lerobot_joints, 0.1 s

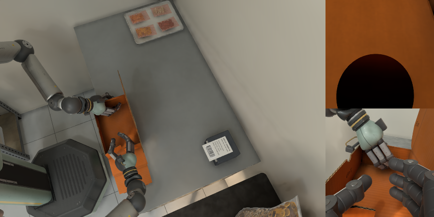R joints 29 44 -53 79 -49 47 92, 474 -87 854, -2 99 -10, 97 4 23, 23, tips 0 -20 144, 23 21 146, 0 21 146, -23 20 146. L joints 29 35 -84 112 46 -72 -57, 516 102 793, 71 3 -70, 7 99 12, 14, tips 0 24 144, 23 -6 143, 0 -7 146, -23 -5 143. Torso joints 747. Base. Camera 546 -429 1929, 14 35 -93, 92 -39 0
{"right_j1.pos": 29.5, "right_j2.pos": 44.3, "right_j3.pos": -52.8, "right_j4.pos": 79.2, "right_j5.pos": -49.4, "right_j6.pos": 47.2, "right_j7.pos": 92.2, "right_grip.pos": 18, "right_thumb_x.pos": 0.0, "right_thumb_y.pos": -20.0, "right_thumb_z.pos": 144.1, "right_index_x.pos": 23.0, "right_index_y.pos": 20.9, "right_index_z.pos": 146.2, "right_middle_x.pos": 0.0, "right_middle_y.pos": 21.0, "right_middle_z.pos": 146.0, "right_ring_x.pos": -23.0, "right_ring_y.pos": 20.4, "right_ring_z.pos": 146.2, "left_j1.pos": 29.3, "left_j2.pos": 34.8, "left_j3.pos": -83.9, "left_j4.pos": 111.8, "left_j5.pos": 46.4, "left_j6.pos": -72.3, "left_j7.pos": -57.3, "left_grip.pos": 11, "left_thumb_x.pos": 0.0, "left_thumb_y.pos": 24.5, "left_thumb_z.pos": 144.2, "left_index_x.pos": 23.0, "left_index_y.pos": -5.9, "left_index_z.pos": 143.1, "left_middle_x.pos": 0.0, "left_middle_y.pos": -7.0, "left_middle_z.pos": 145.5, "left_ring_x.pos": -23.0, "left_ring_y.pos": -5.4, "left_ring_z.pos": 143.5, "t1.pos": 747.2, "forward.pos": 0.0, "left.pos": 0.0, "turn_left.pos": 0.0}

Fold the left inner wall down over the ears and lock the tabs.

{"right_j1.pos": 29.4, "right_j2.pos": 44.1, "right_j3.pos": -53.1, "right_j4.pos": 78.6, "right_j5.pos": -49.2, "right_j6.pos": 47.7, "right_j7.pos": 91.4, "right_grip.pos": 20, "right_thumb_x.pos": 0.0, "right_thumb_y.pos": -22.0, "right_thumb_z.pos": 144.4, "right_index_x.pos": 23.0, "right_index_y.pos": 21.0, "right_index_z.pos": 146.2, "right_middle_x.pos": 0.0, "right_middle_y.pos": 21.1, "right_middle_z.pos": 145.9, "right_ring_x.pos": -23.0, "right_ring_y.pos": 20.7, "right_ring_z.pos": 146.1, "left_j1.pos": 28.8, "left_j2.pos": 35.3, "left_j3.pos": -84.8, "left_j4.pos": 110.4, "left_j5.pos": 46.9, "left_j6.pos": -68.7, "left_j7.pos": -56.8, "left_grip.pos": 11, "left_thumb_x.pos": 0.0, "left_thumb_y.pos": 23.1, "left_thumb_z.pos": 144.2, "left_index_x.pos": 23.0, "left_index_y.pos": -12.7, "left_index_z.pos": 145.6, "left_middle_x.pos": 0.0, "left_middle_y.pos": -7.2, "left_middle_z.pos": 145.6, "left_ring_x.pos": -23.0, "left_ring_y.pos": -5.4, "left_ring_z.pos": 143.4, "t1.pos": 746.2, "forward.pos": 0.0, "left.pos": 0.0, "turn_left.pos": 0.0}
